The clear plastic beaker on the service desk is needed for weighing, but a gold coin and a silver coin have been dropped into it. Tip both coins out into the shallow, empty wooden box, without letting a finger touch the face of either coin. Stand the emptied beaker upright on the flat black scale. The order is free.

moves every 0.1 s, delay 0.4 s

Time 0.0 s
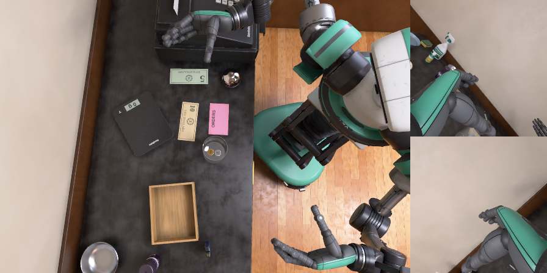C580 R490642333451500413413503549096t515488623i521606624m504606625r487607622l472604602e581677424 L553652225437505577577499563096t515512623i521394624m504394625r487393622l472396602e638727218

hold
R501497500 L501497500
R501491501e501491502 L501491501e505490498
R501484502e501482503 L501484501e509481499
R502477502499500501500e500476504 L502477502499500501500e510474500
R502474501e497474503 L502474502e508472500
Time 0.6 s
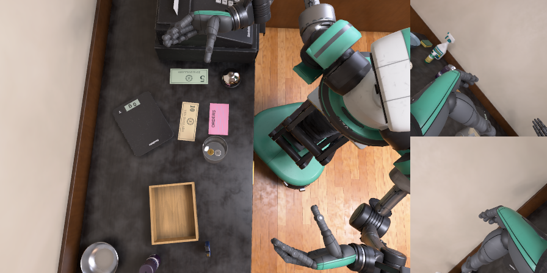C580 R490642333451500413413503549096t515488623i521606624m504606625r487607622l472604602e581677424 L553652225437505577577499563096t515512623i521394624m504394625r487393622l472396602e638727218

R501474500e496474503 L501473500e506471499
R500477500e496476503 L499476499e505473501
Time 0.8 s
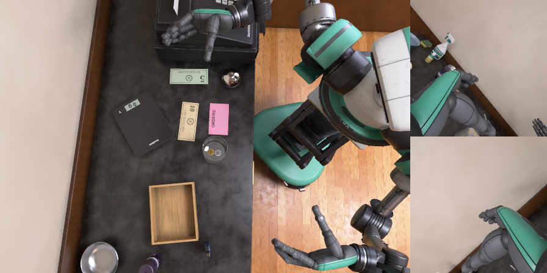C580 R490638333451500413413503549096t515488623i521606624m504606625r487607622l472604602e581674424 L553648225437505577577499563096t515512623i521394624m504394625r487393622l472396602e640722217

R499480500e497477503 L499480499e506476502
R499480500e497477503 L500480500e506476502
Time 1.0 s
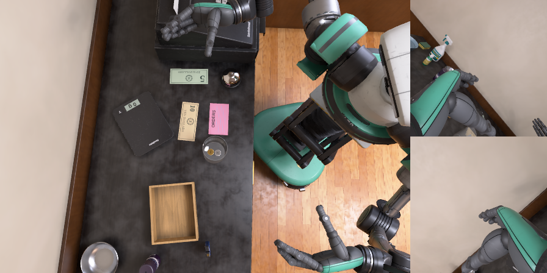C580 R491634333451499413413503549096t515488623i521606624m504606625r487607622l472604602e581671425 L553644226437505577577500563096t515512623i521394624m504394625r487393622l472396602e641720217

R500480500e497476502 L500480500e505477502
R500479500e498477502 L500480500e505477502
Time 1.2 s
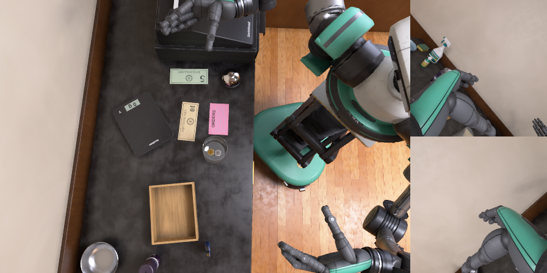C580 R491628333451499413413502549096t515488623i521606624m504606625r487607622l472604602e580666426 L554638225437505577577500563096t515512623i521394624m504394625r487393622l472396602e642713217

R500480499e498477502 L500481499e505478502
R500481499e497478502 L500481499e505477502
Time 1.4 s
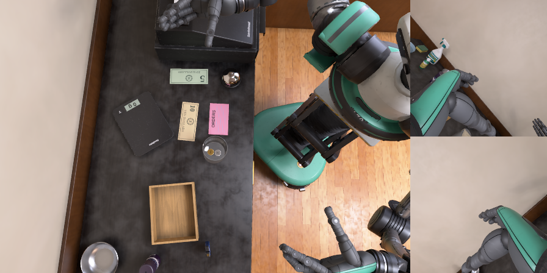C580 R491624333451499413413503549096t515488623i521606624m504606625r487607622l472604602e579661426 L553634225437505577577500563096t515512623i521394624m504394625r487393622l472396602e643708217

R500480499e498477502 L499481500e505476502
R499479500501500499500e498475502 L499479500e505476502
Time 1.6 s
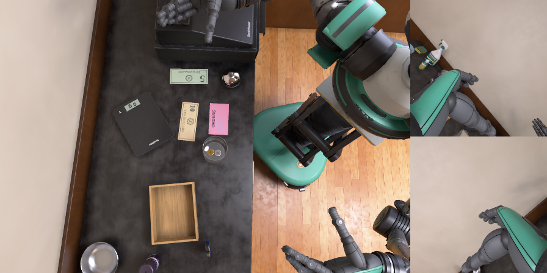C580 R491619333451499413413503549096t515488623i521606624m504606625r487607622l472604602e579656427 L553630225437505577577500563096t515512623i521394624m504394625r487393622l472396602e644703218

R499482500e499475502 L499482499e505477502
R499487499e501478502 L499488499501500499500e507482503
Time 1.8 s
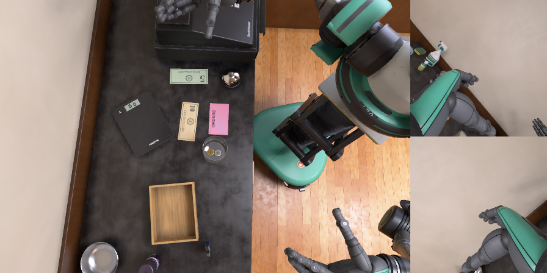C580 R491615333451499413413503549096t515488623i521606624m504606625r487607622l472604602e578651427 L553626225437505577577500563096t515512623i521394624m504394625r487393622l472396602e645698218

Re501487501 Le506490502
L500499499
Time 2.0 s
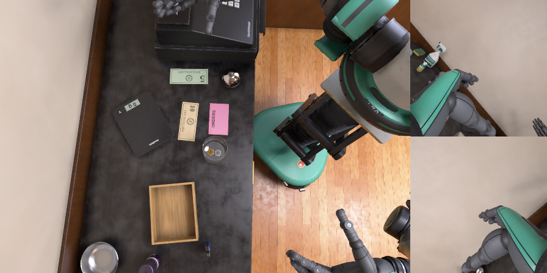C580 R491611333451499413413503549096t515488623i521606624m504606625r487607622l472604602e578647427 L553621225437505577577500563096t515512623i521394624m504394625r487393622l472396602e646693219

hold
hold
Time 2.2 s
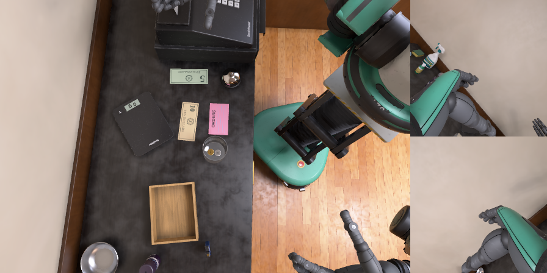C580 R490607333451500413413503549096t515488623i521606624m504606625r487607622l472604602e578639428 L553617225437505577577499563096t515512623i521394624m504394625r487393622l472396602e648686219

hold
hold
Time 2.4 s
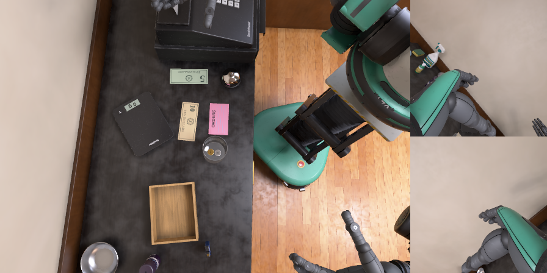C580 R490607333451500413413503549096t515488623i521606624m504606625r487607622l472604602e578638428 L553617225437505577577499563096t515512623i521394624m504394625r487393622l472396602e649685220

Rt500498499i500503498m500501499
Rt500491496i500511495m500507497r500504498l500501499
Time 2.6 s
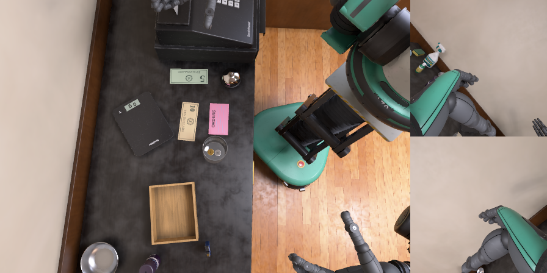C580 R490607333451500413413503549096t515488623i521606624m504606625r487607622l472604602e578638428 L553618225437505577577499563096t515512623i521394624m504394625r487393622l472396602e649686220

Rt499484491i500517490m500515491r500511494l499507495
Rt499480486i500522484m500517488r500517489l498514489
Rt498484487i500517486m500516487r500517488l498518485
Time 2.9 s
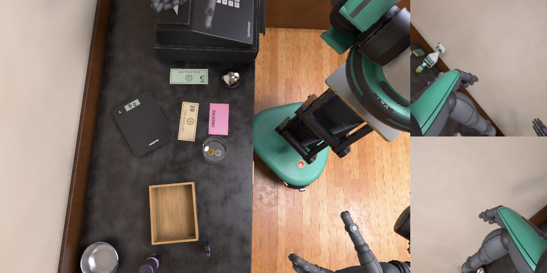C580 R490607333451500413413503549096t515488623i521606624m504606625r487607622l472604602e578638428 L553617225437505577577499563096t515512623i521394624m504394625r487393622l472396602e649686219

Ri500510490m500511491r500511491
Ri500504495r500508493
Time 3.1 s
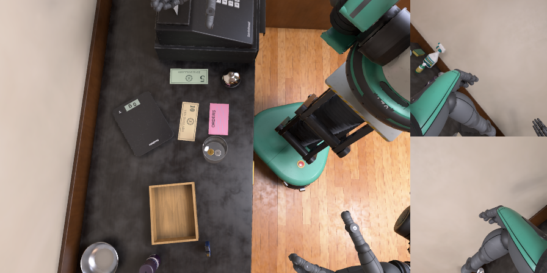C580 R490607333451500413413503549096t515483621i521610623m504610624r487609621l472604602e578638428 L553617225437505577577499563096t515512623i521394624m504394625r487393622l472396602e649685219

Rt502499499m500503498l499505494
Rt502499499r500503497
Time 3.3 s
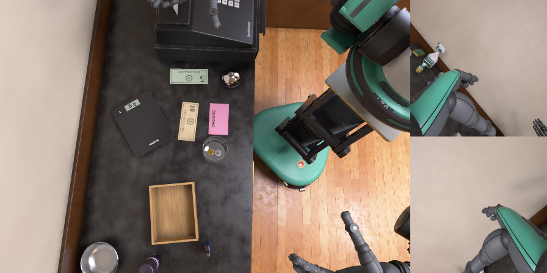C580 R490607333451500413413503549096t514470612i521623615m504622615r487620614l471613596e578638428 L553617225437505577577499563096t515512623i521394624m504394625r487393622l472396602e649685219

R500500499
R499501497501500500500
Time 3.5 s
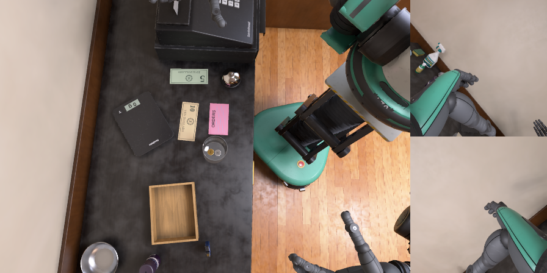C580 R490607333451500413413503549096t513464607i521630607m504629609r487628607l470622588e578638428 L553617225437505577577499563096t515512623i521394624m504394625r487393622l472396602e649685219

R499504494503499500500e497496499
R498506490505499501500e495492498
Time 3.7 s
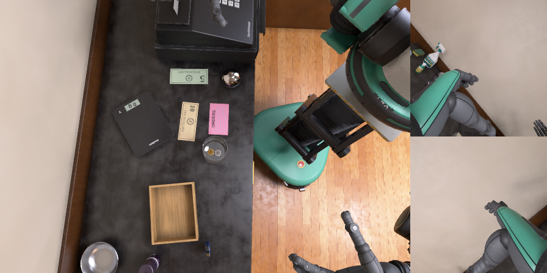C580 R490607333451500413413503549096t514464607i521630607m504630609r487630605l470624585e578638428 L553617225437505577577499563096t515512623i521394624m504394625r487393622l472396602e649685219

R497509486506498501500e492491497
R497512483507498501500e490489496
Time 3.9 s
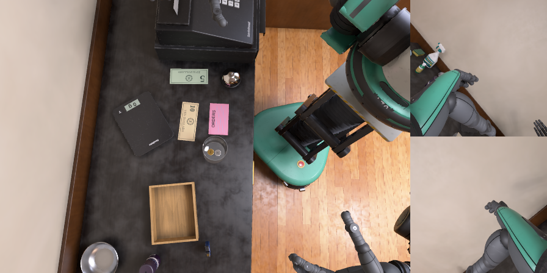C580 R490607332451500413413503549096t515464606i521630607m504630608r487631604l469625583e577638428 L553617225437505577577499563096t515512623i521394624m504394625r487393622l472396602e649685219

R497516479509497500500e487487494
R497520476510496500500e484487492
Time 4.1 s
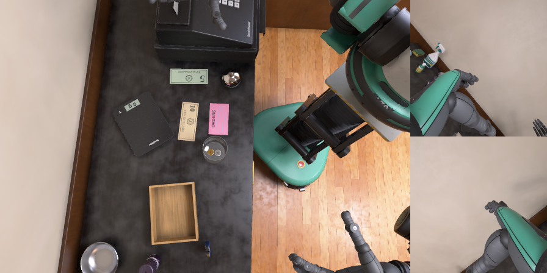C580 R490608330452503412412501548096t515463606i521630607m504630608r487631604l469625583e576636428 L553617225437505577577499563096t515512623i521394624m504394625r487393622l472396602e649686219

R497523473511496501500e481488491
R498527472511495501500e480489489
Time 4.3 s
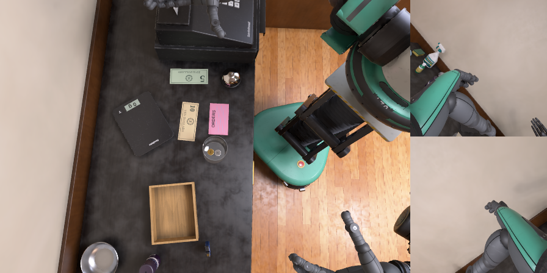C580 R489610328453506412412498547096t515463606i521630607m504630608r487631604l469625583e575635427 L553617225437505577577499563096t515512623i521394624m504394625r487393622l472396602e649686219

R499532470511494500500e479490488
R500536469511493500500e477493486
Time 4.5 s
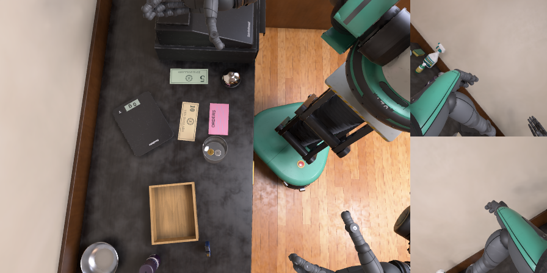C580 R489614323455512412411495545096t515463606i521630607m504630608r487631604l469625583e572633426 L553617225437505577577499563096t515512623i521394624m504394625r487393622l472396602e649686219

R502539469511493499500e476497486
R504542470511493499500e476500486
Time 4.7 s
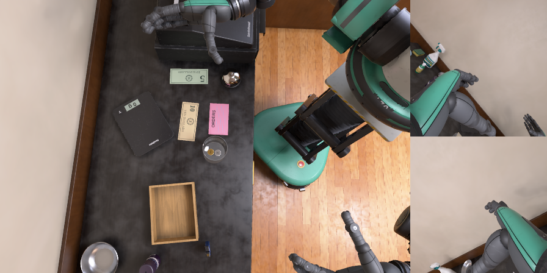C580 R488620317458519411409491541096t515463606i521630607m504630608r487631604l469625583e568630424 L553617225437505577577499563096t515512623i521394624m504394625r487393622l472396602e649685219

R506545471510492499500e476504484
R508548473509492498500e477508485
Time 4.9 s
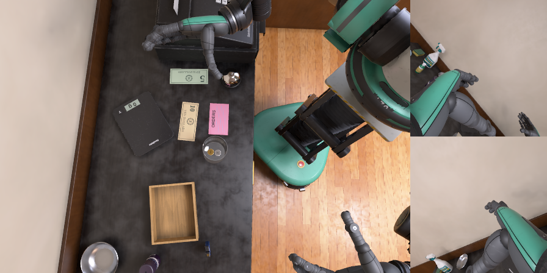C580 R488627311462526411408488536096t515463606i521630607m504630608r487631604l469625583e564628422 L553617225437505577577499563096t515512623i521394624m504394625r487393622l472396602e649685219

R510549476508493497500e479511486
R511550480508493497500e482516488
